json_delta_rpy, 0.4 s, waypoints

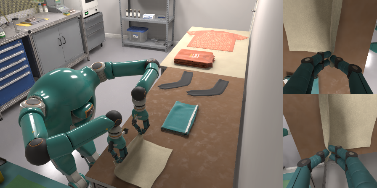R 474 -120 912, 2 0 -100, 100 4 1, 0, tips 0 -10 146, 12 3 146, -12 3 146. L 460 100 911, 2 0 -100, -99 -11 -2, 0, tips 0 9 146, 12 -5 147, -12 -4 147. Base. Camera 985 -687 1738, -46 71 -53, 85 53 -3

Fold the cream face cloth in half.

{"right": {"position": {"x": 88.2, "y": 6.2, "z": 3.1}, "rotation": {"roll": -0.2, "pitch": 1.4, "yaw": 1.1}, "thumb": {"thumb_x": 0.0, "thumb_y": 23.3, "thumb_z": -12.6}, "index": {"index_x": 0.0, "index_y": -17.4, "index_z": -9.5}, "middle": {"middle_x": 0.0, "middle_y": -16.5, "middle_z": -8.5}}, "left": {"position": {"x": 87.3, "y": 2.0, "z": 4.0}, "rotation": {"roll": 0.0, "pitch": 1.1, "yaw": -1.9}, "thumb": {"thumb_x": 0.0, "thumb_y": -23.8, "thumb_z": -13.4}, "index": {"index_x": 0.0, "index_y": 17.6, "index_z": -9.2}, "middle": {"middle_x": 0.0, "middle_y": 18.3, "middle_z": -9.6}}, "base": {"forward": 0.0, "left": 0.2, "turn_left": 0.0}}
